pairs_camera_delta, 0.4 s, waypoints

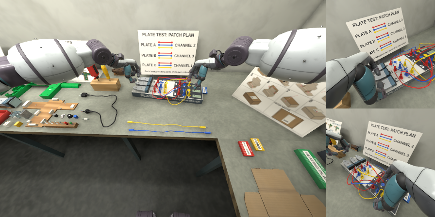R 167 -151 625, -35 69 63, -21 -72 67, 42, tips 21 14 153, 21 98 155, 9 55 93. L -166 -186 692, 30 66 68, -26 75 -61, 11, tips 24 -36 133, 26 -81 135, 9 -54 92. Base. Camera 1351, 0 -63 -78

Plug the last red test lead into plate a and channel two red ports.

R: position x=-5 y=-6 z=+4 rotation rx=+0.1 ry=+0.1 rz=+0.1 grip=+7 thumb thumb_x=+0 thumb_y=-6 thumb_z=+0 index index_x=-2 index_y=+7 index_z=+0 middle middle_x=+0 middle_y=+0 middle_z=+0 | L: position x=+0 y=+0 z=-1 grip=-1 thumb thumb_x=+0 thumb_y=+1 thumb_z=+0 index index_x=+0 index_y=+0 index_z=+0 middle middle_x=+0 middle_y=+0 middle_z=+0 | base forward=+0 left=+0 turn_left=+0.0
